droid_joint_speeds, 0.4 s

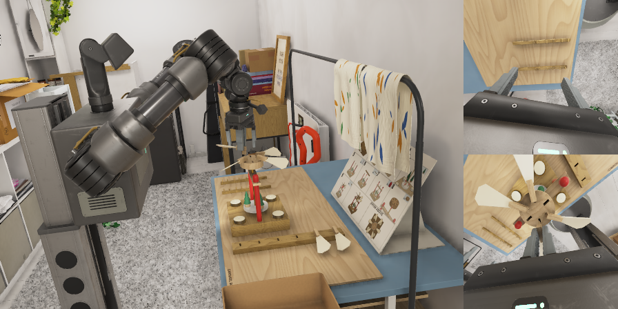R joints 126 -9 -104 87 -67 39 40, 443 80 1017, -5 5 -100, -49 -87 -2, 9. L joints 133 46 -136 116 -66 20 46, 467 366 931, 0 0 -100, -96 28 0, 88. Torso joints 631. Base. Camera 350 -1137 1407, 5 95 -32, 99 -8 -11

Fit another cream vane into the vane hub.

[-0.02, 0.00, -0.01, 0.01, 0.01, -0.02, 0.00, 1.00, 0.00, -0.01, 0.00, 0.00, 0.00, 0.00, 0.00, 0.20, 0.000, 0.000, 0.000, 0.000]
